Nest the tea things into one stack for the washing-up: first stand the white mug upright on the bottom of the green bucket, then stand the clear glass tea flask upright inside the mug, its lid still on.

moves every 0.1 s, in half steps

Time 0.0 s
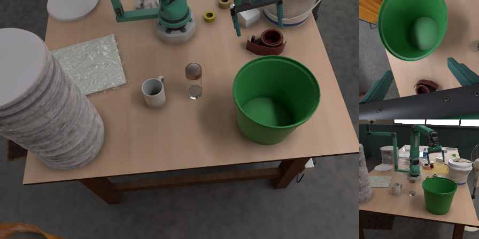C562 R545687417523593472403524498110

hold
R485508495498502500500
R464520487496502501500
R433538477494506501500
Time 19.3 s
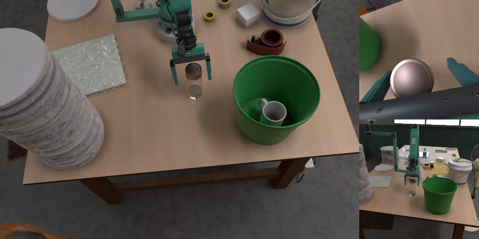C562 R493744412511585448401508492109

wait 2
R500500500500500500460
R500500500500500500460
R500500500500500500460
R500500500500500500460
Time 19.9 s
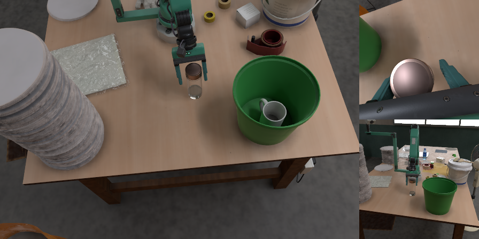C562 R493744412511585448401508492070

R500500500500500500460
R500500500500500500460
R502500500500500500490
R502500500500500500490
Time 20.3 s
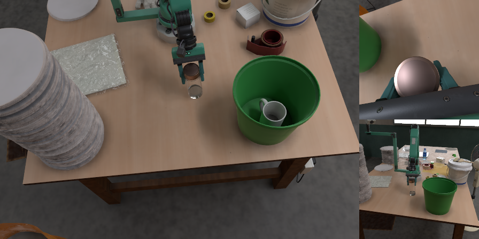C562 R493744412511585448401508492058

R504484499500500500490
R507458495
R514422492500498500500
R518390489500496500500
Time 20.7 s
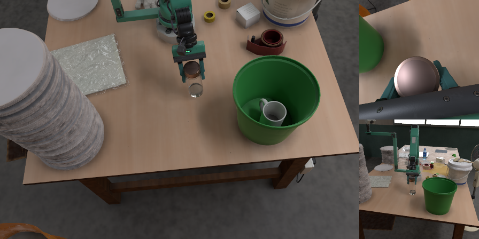C562 R494740412511585448401508491058

R522366490500494500500
R525354488498494500500
R527350487498494500500
R532350484498492500500
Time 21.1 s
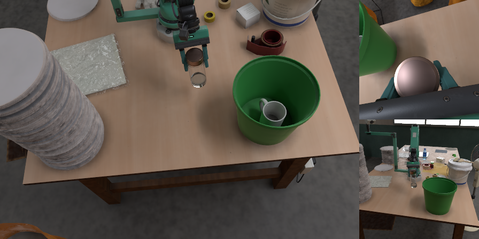C562 R497721410513585449401508489058

R543354480500490500500
R556360472500486500500
R574374463500484500500
R592390454500480500500
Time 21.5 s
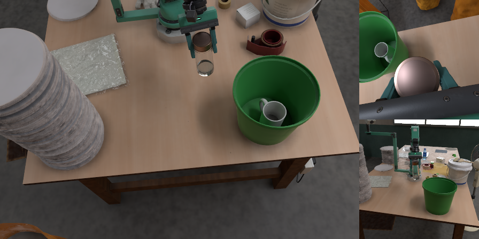C562 R505697406516585450402508482058

R606410447498478500500
R617430443498478500500
R612450446498480500500
R596466453498484500500
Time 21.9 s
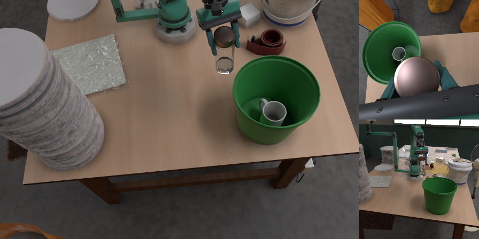C562 R521684397522585452405508471058

R570480466
R542490482500494500500
R520496492
hold
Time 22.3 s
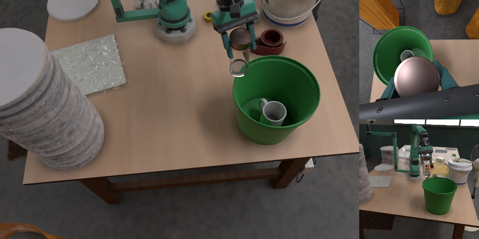C562 R530682393524585453406508466058

R502500500500500500500
hold
hold
R523500488500496500500
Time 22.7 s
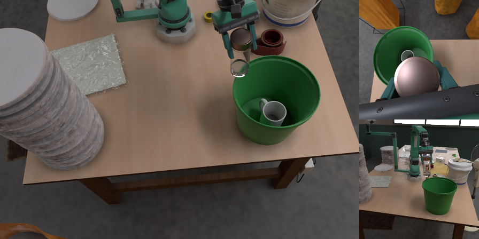C562 R530682393524585453406508466058

R545504476500494500500
R577508460500490500500
R597510451500488500500
R609514443498486500500
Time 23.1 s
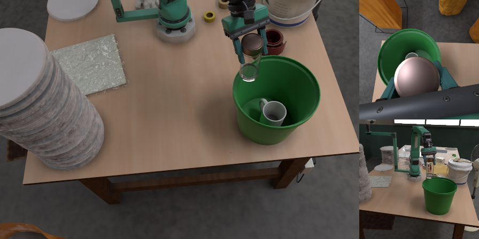C562 R539683387526585454408508462058

R612524444498486500500
R606542447498488500500
R594562453500490500500
R572584465
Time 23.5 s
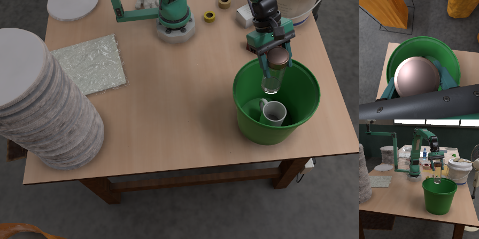C562 R554687380529585456410508456058

R549602477500496500500
R527612487
R513614494498498500500
R506604499
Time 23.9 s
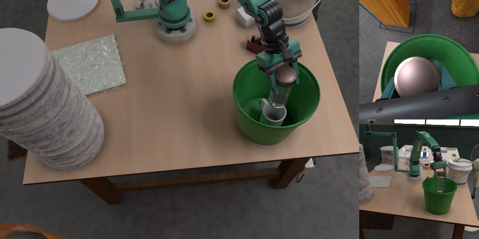C562 R562705375530585457412508454058

R502588502
R500574502
R500566502
R500568502
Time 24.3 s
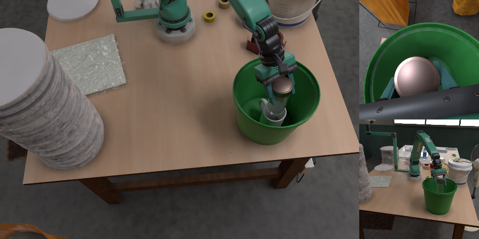C562 R562718375531585456412508453058

R502574502
R502582502
R504586503
R504582503
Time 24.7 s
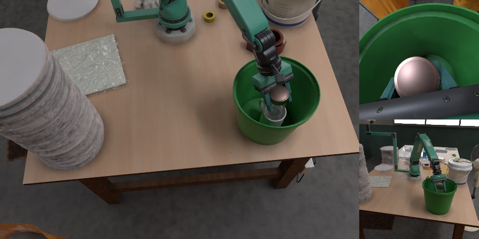C562 R562730376531585456412508453058

R504570503
R502552502
R500534502
R500520500
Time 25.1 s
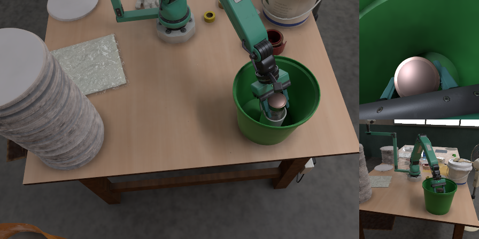C562 R563740376531585456412508453058

R500512500500500500540
R500506500500500500540
R500502500500500500540
R500500500500500500540
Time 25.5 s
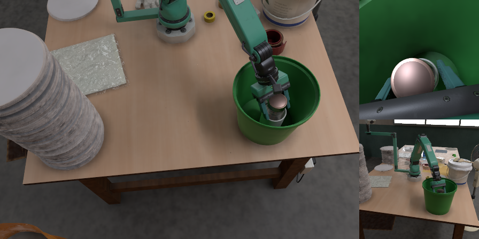C562 R563741376531585456412508453081

R500502500500500500529
hold
hold
hold
